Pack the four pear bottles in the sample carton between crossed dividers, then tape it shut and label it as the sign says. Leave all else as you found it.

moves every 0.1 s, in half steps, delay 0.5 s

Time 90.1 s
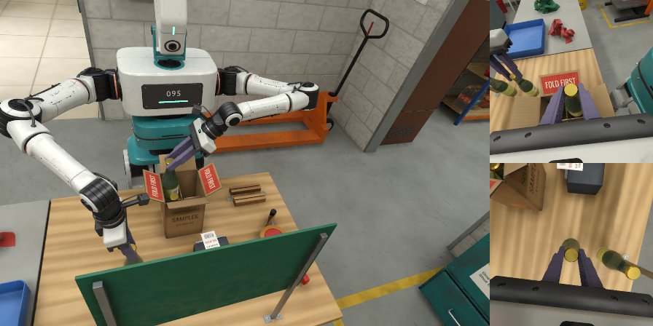C543 R451706363516598505532500405030e380629403 L465682428433570477469501595030e576629480

R500480500 L501526498
R502456501 L500522500501500498510
R505424506498504499500 L502512501501500498506
R508404516498508499500e499452512
R511392526500512500500e498446516
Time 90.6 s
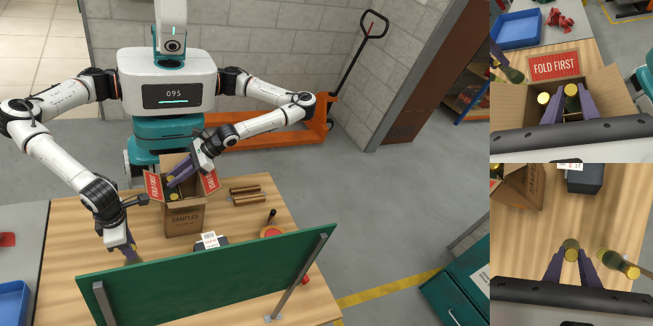C543 R451707363516599506532500405030e380628403 L466701428433570477469501595030e576636477

R513390533500512500500e502446517 L500502500
R515390537500510500500e503448520 L500500500
R518390542500510500500e504450521 L500496500
R521394549498510499500e506452522 L502478501
R522400554498508499500e507452523 L500456503
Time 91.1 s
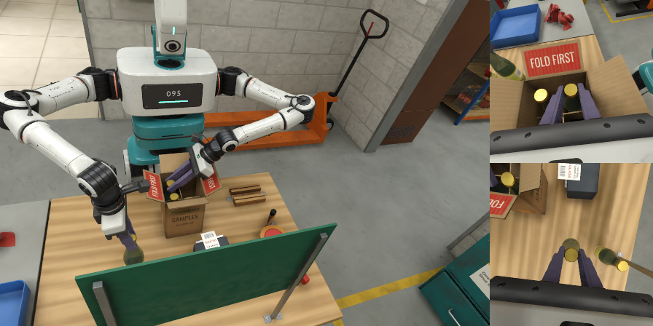C543 R452690366517599505527500404030e379619406 L466704427433571478469500595040e575638477

R524404561501508498500e512452524 L499434502
R530410566501506498500e518454526 L503420500500500500494
R536422575e521458526 L522418494502500504500
R540436586e522460524 L544424488504498505484
R546458595498494499500e523466523 L575446477503498502500
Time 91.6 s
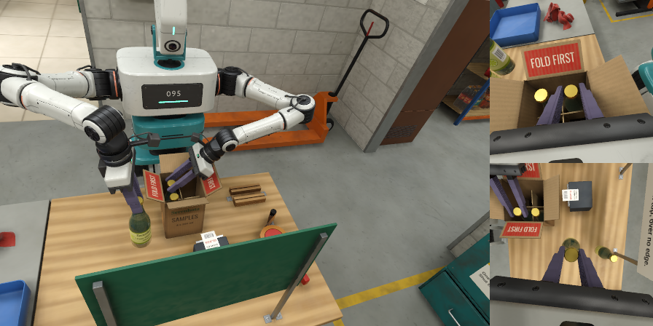C543 R457660377517599503518500402030e381605412 L466701427433571478469500595036e576635477

R549480600500490500500e527474518 L600470471503500500493
R552498600502486501500e532478514 L611488469502500497500
R552508600500484500500e536480512 L614496469500500493495
R547516596500486500500e534484511 L613500471500500490500
R541516584501488498500e534488511 L612504472502500491495
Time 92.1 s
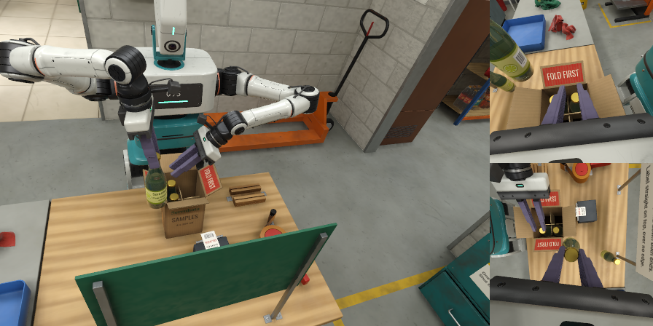C543 R466639398517598502515500401030e387594419 L473681426432570478468498595020e580631487

R531514564501490498500e528492509 L605504475500500493500
R520510543500492500500e521494506 L593504478499502492500
R511502521e513496503 L569502482
Re504498501 L547502488501500496500
R498498499 L524502495
